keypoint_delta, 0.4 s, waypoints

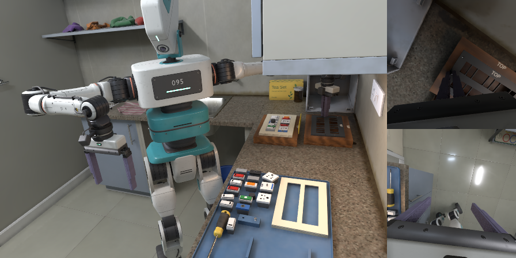R -309 489 763, 0 100 0, -93 0 38, 128. L 666 608 1443, 1 100 0, 31 0 -95, 8. Base. Camera 666, -4 39 92, 99 11 0

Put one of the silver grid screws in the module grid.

R502500500499500500499500500 L500500499503500490496500509 B500500500
